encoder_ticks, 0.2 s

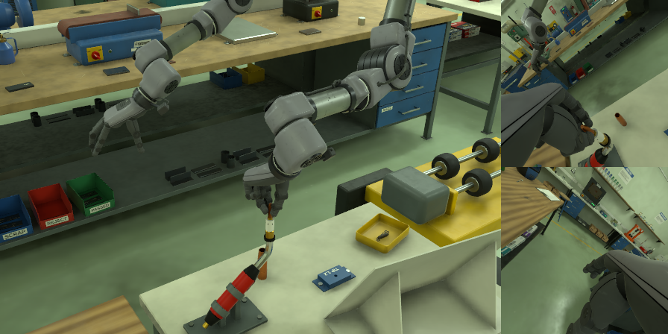R joints 51 -13 20 139 34 -138, 705 -47 1014, 13 -7 -99, 98 -15 14, 96, tips 15 -12 123, 26 105 124, 5 106 125, -16 106 122, -40 102 103. L joints 29 26 60 59 -94 -92, 507 401 1033, -1 1 -100, -15 99 1, 4, tips 15 -35 124, 21 -57 126, 5 -52 124, -12 -43 56, -28 -40 51. Torso joints 714. Camera 1009 1249 1685, -41 -77 -49, -88 47 0
2625,1903,2280,3630,2432,475,96,15,-12,123,26,105,124,5,106,125,-16,106,122,-40,102,103,2382,2348,2732,2722,974,1001,4,15,-35,124,21,-57,126,5,-52,124,-12,-43,56,-28,-40,51,714

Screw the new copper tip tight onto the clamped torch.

2622,1903,2286,3631,2434,472,96,15,-12,123,26,105,124,5,106,125,-16,106,122,-40,102,103,2231,2384,2937,2732,1171,1351,18,15,-31,124,22,-64,125,5,-63,125,-12,-41,61,-27,-38,56,714
